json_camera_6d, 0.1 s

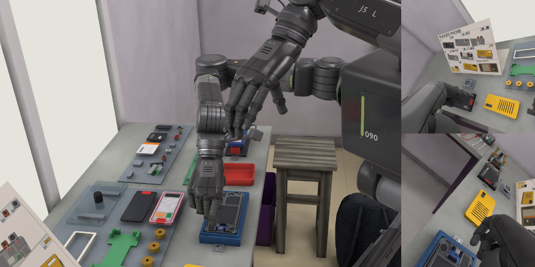R 36 190 976, 8 89 45, -19 45 -87, 22, tips 16 21 106, 17 72 107, 6 43 74, -10 39 64, -21 39 59. L 98 -28 751, 7 89 45, 84 -30 46, 96, tips 15 12 123, 21 -106 124, 4 -106 125, -13 -107 122, -28 -104 102. Base. Camera 660, -7 -89 -45
{"right": {"position": [0.036, 0.190, 0.976], "rotation": [0.978, 0.017, -0.206, -0.191, 0.452, -0.871], "gripper": 0.022, "thumb": [0.016, 0.021, 0.106], "index": [0.017, 0.072, 0.107], "middle": [0.006, 0.043, 0.074], "ring": [-0.010, 0.039, 0.064], "little": [-0.021, 0.039, 0.059]}, "left": {"position": [0.098, -0.028, 0.751], "rotation": [-0.544, -0.340, 0.767, 0.836, -0.299, 0.460], "gripper": 0.096, "thumb": [0.015, 0.012, 0.123], "index": [0.021, -0.106, 0.124], "middle": [0.004, -0.106, 0.125], "ring": [-0.013, -0.107, 0.122], "little": [-0.028, -0.104, 0.102]}, "base": [0.000, 0.000, 0.000]}

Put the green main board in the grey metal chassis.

{"right": {"position": [0.012, 0.159, 1.003], "rotation": [0.997, -0.064, -0.049, -0.015, 0.449, -0.893], "gripper": 0.023, "thumb": [0.016, 0.020, 0.106], "index": [0.016, 0.073, 0.107], "middle": [0.006, 0.044, 0.074], "ring": [-0.010, 0.039, 0.066], "little": [-0.021, 0.039, 0.059]}, "left": {"position": [0.098, -0.028, 0.751], "rotation": [-0.544, -0.340, 0.767, 0.836, -0.297, 0.461], "gripper": 0.096, "thumb": [0.015, 0.012, 0.123], "index": [0.021, -0.106, 0.124], "middle": [0.004, -0.106, 0.125], "ring": [-0.013, -0.107, 0.122], "little": [-0.028, -0.104, 0.102]}, "base": [0.000, 0.000, 0.000]}
